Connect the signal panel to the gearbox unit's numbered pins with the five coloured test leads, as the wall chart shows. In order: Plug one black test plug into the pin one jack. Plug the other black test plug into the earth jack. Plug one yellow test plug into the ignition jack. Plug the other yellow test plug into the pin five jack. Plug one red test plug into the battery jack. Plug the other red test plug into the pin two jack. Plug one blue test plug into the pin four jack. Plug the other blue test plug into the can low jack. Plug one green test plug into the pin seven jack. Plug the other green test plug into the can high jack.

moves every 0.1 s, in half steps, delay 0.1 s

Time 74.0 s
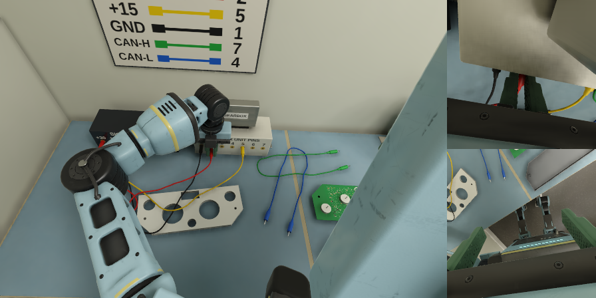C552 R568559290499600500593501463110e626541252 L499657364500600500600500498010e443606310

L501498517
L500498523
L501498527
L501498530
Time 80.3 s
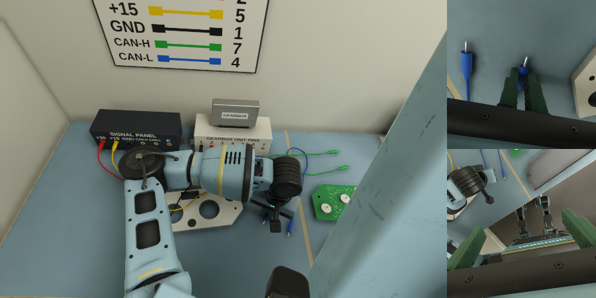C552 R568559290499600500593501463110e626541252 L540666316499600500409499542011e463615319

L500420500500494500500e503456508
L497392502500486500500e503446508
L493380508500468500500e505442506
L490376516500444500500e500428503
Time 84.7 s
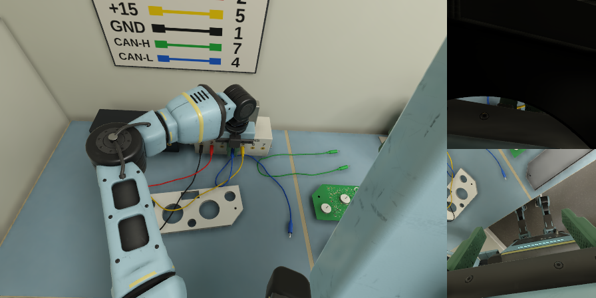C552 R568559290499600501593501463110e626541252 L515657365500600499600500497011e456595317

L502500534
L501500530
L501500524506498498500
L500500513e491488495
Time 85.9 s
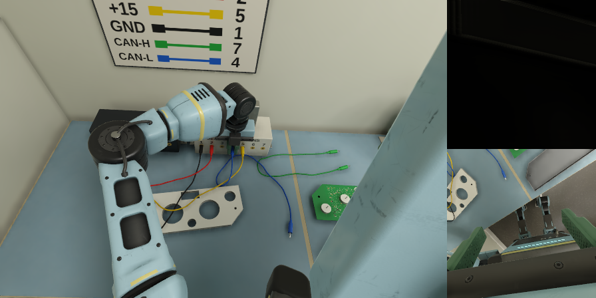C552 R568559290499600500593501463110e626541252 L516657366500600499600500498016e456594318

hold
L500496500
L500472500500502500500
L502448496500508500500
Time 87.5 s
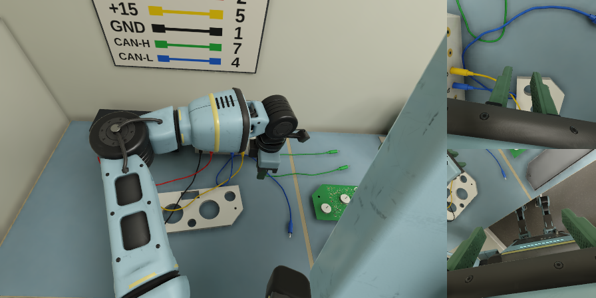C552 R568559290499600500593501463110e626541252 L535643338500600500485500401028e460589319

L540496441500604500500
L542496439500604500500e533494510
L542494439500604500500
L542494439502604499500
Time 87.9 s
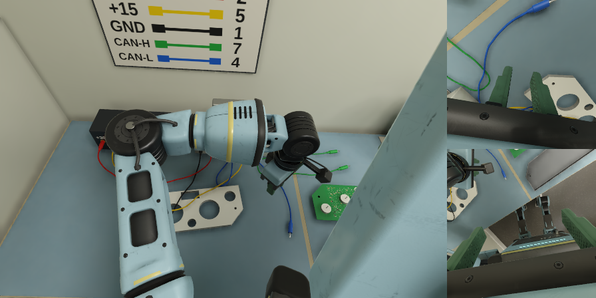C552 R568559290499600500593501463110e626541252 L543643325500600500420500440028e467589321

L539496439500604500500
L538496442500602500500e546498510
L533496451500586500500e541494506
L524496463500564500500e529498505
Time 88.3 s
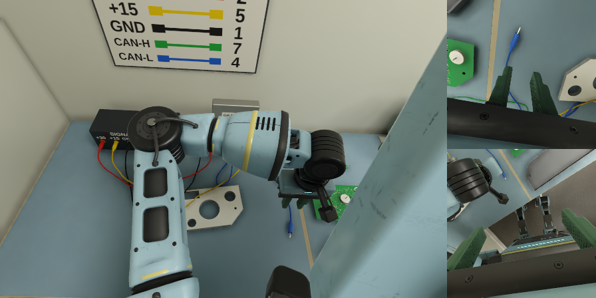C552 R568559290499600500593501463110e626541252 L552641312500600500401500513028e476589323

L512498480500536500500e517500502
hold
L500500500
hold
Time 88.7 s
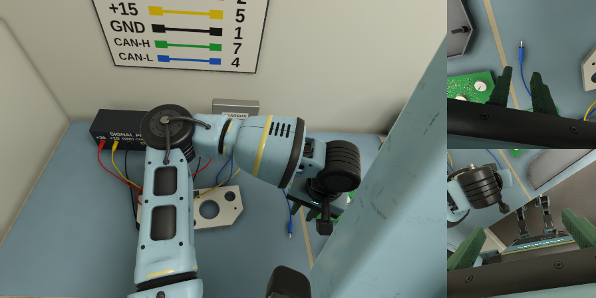C552 R568559290499600500593501463110e626541252 L556641307500600500409500542028e480588324

L500506500500496500500
L501538502500486500500
L500576503500478500500
L501602504500474500500
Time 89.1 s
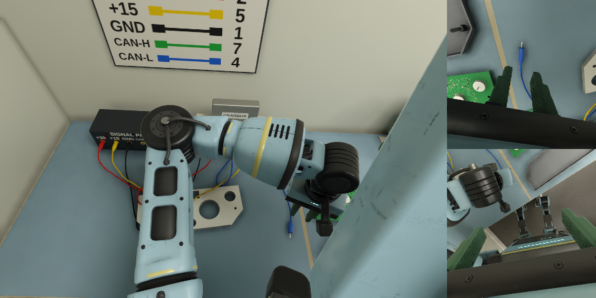C552 R568559290499600500593501463110e626541252 L556644307500600500408500538028e480590324

L501606504500474500500e502552503
L501580502e501540502
L500548500e503522500
L500522500
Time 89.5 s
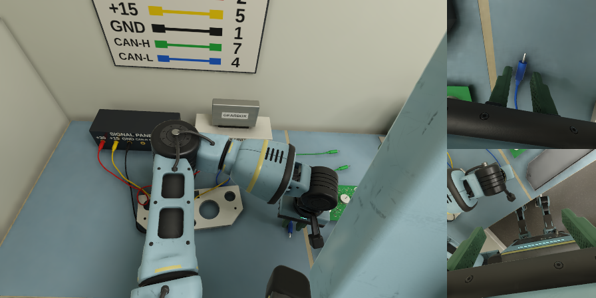C552 R568559290499600500593501463110e626541252 L556664308499600500403499523028e481601325

hold
hold
hold
L500504500499498498472
hold
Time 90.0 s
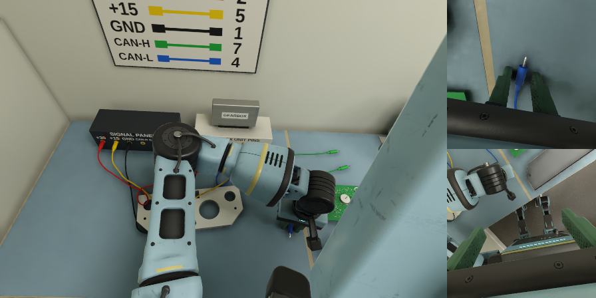C552 R568559290499600500593501463110e626541252 L556666308499600500403499523028e481601325

hold
hold
hold
hold
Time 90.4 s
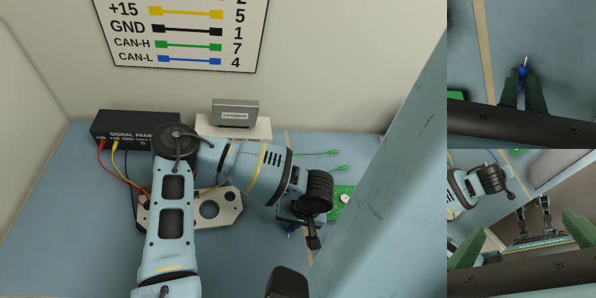C552 R568559290499600500593501463110e626541252 L555666308499600500402499522011e481601325

L506486498
L504454499
L494422502500494500500
L481408508500484500500
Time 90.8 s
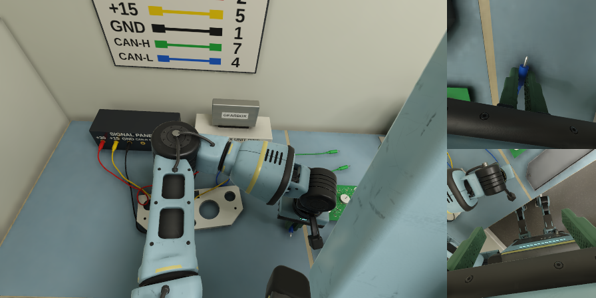C552 R568559290499600500593501463110e626541252 L556662308500600500402500522011e481600325

L458422518500464500500e451456490
L432452530500438500500e425468482
L410478540498416501500
L395494547498402501500
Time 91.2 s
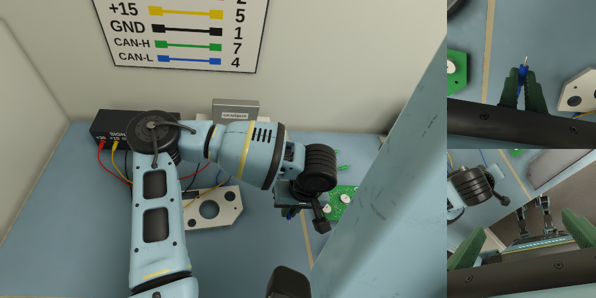C552 R568559290499600500593501463110e626541252 L547647312501600501400501495011e471591322

L385500552498394501500
L384500553498392501500e390506447
L384500553500392500500e402504440
L384500553501392502500e412508437
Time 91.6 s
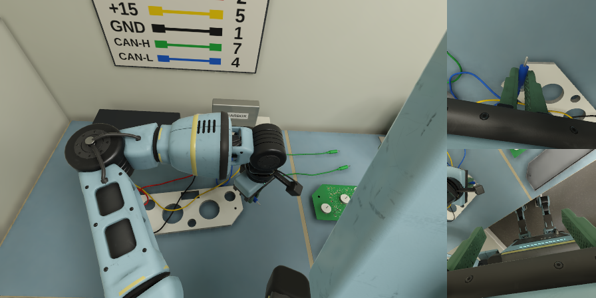C552 R568559290499600500593501463110e626541252 L524646322500600499431500427011e447593312

L384500553500390503500e422512436
L384500553498390501500e433514438
L385500552500392500500e442514439
L384500550500392500500e451512444
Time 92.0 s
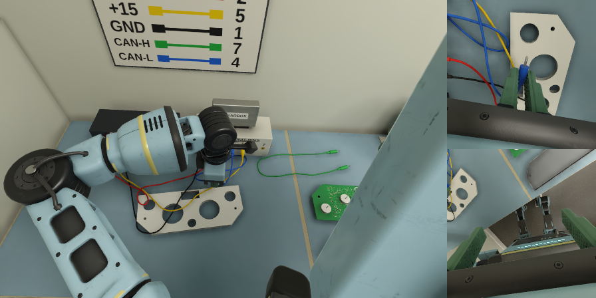C552 R568559290499600500593501463110e626541252 L499646333500600500505500400011e430595299

L383500551500392500500
L384500553500392500500
L391500550498396501500
L399502546498404501500
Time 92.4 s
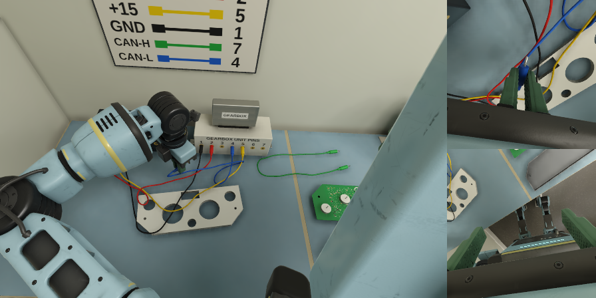C552 R568559290499600501593501463110e626541252 L474646343501600500576499435011e421598287

L416512548501420502500
L435526553501438502500
L461540554500462500500
L484550551500484500500
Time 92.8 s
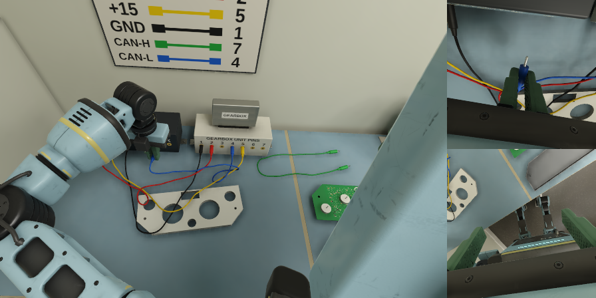C552 R568559290499600501593501463110e626541252 L455649354500600499600500490011e420599286

L498542537501496502500
L504520518
hold
L500500500
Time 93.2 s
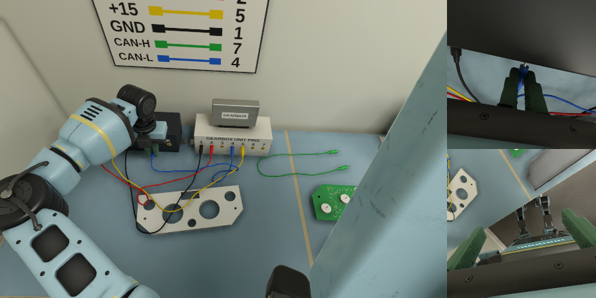C552 R568559290499600500593501463110e626541252 L453657361500600499600500498011e423600291

hold
L501500504
L502500509
L501500512e505492509
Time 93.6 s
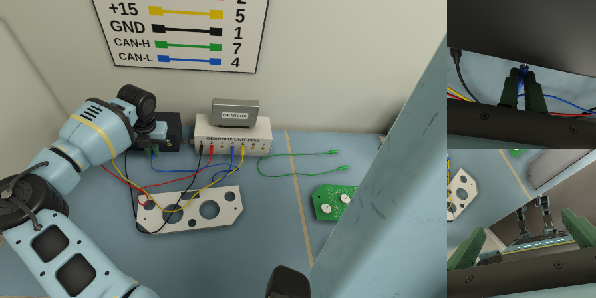C552 R568559290499600500593501463110e626541252 L453657362500600500600500498011e423600291

L501500512
L501498514
L500500513
L501500517
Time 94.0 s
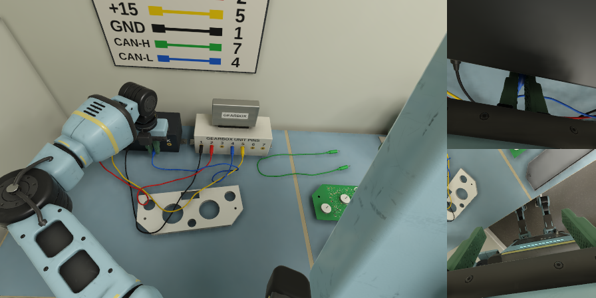C552 R568559290499600500593501463110e626541252 L453657364500600499600500498011e425598293

L502498522
L501498524
L501498527
L501498524
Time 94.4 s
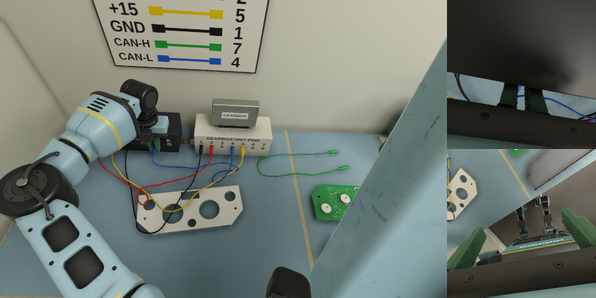C552 R568559289499600501593501463110e626541252 L453657367500600498600500498011e427598296

L501500524
L501500517
L500500503
L499498496
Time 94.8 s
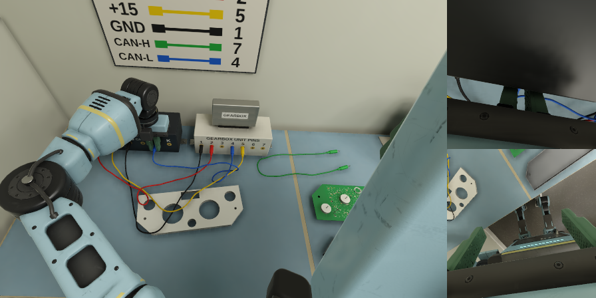C552 R568559289499600501593501463110e626541252 L453657367500600497600500498011e428598297

L501498494
hold
hold
hold
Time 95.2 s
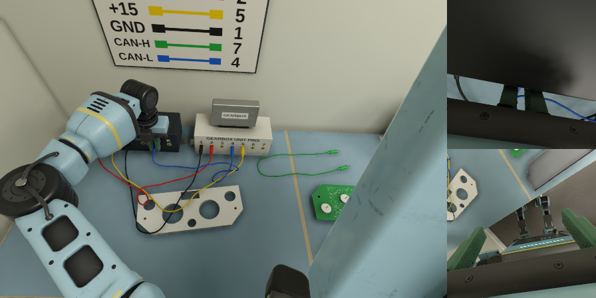C552 R568559290499600500593501463110e626541252 L453657367500600500600500498011e426599295

L502498496500500500517
hold
hold
hold
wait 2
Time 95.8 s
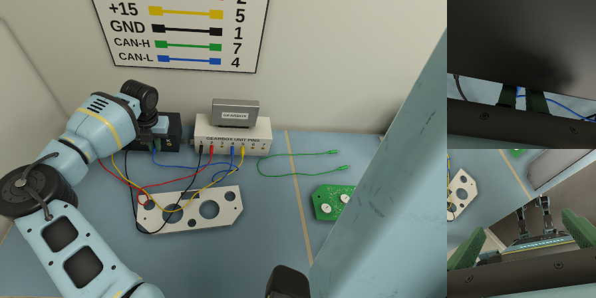C552 R568559290499600500593501463110e626541252 L453657367500600500600500498020e426599295

hold
hold
L499486498
L498462494
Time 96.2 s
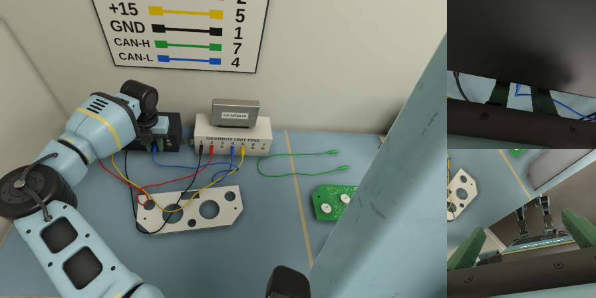C552 R568559290499600500593501463110e626541252 L453657367500600500600500498028e426599295

L499452476
L499460447
L497474428
L496482424
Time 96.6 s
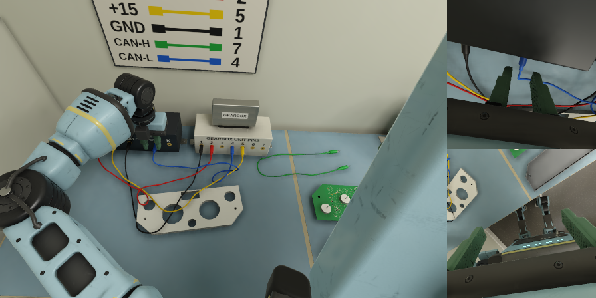C552 R568559290499600500593501463110e626541252 L453648361500600500600500498028e423598290

L497490441
L499496470
hold
hold
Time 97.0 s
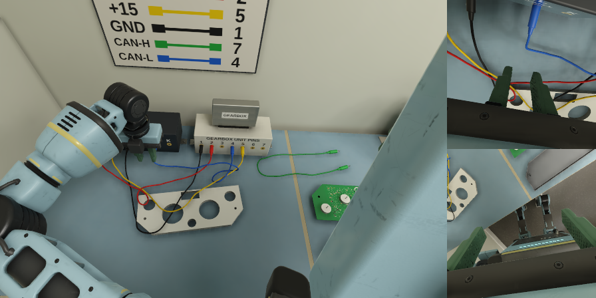C552 R568559290499600500593501463110e626541252 L453646349500600500600500498028e417599281

hold
B501499502
B503495506
B508489512
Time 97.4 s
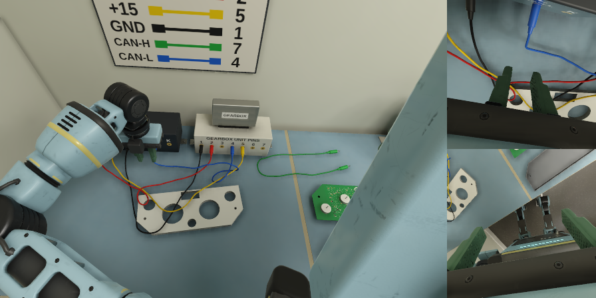C552 R568559290499600500593501464110e626541253 L453646349500600500600500498028e417599281

B512482519
B516477525
B520473530
B523470534
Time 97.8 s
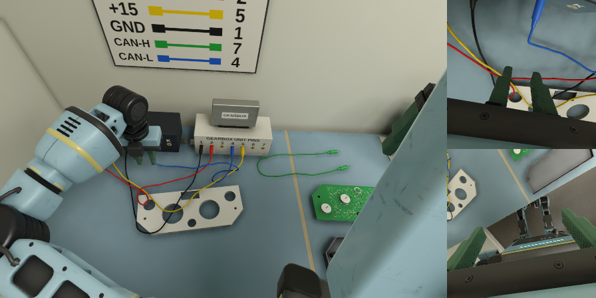C552 R571559293499600500595501468110e631541259 L453646346500600500600500503028e421599276

B524467538
B525466540
B526465540
B526465539
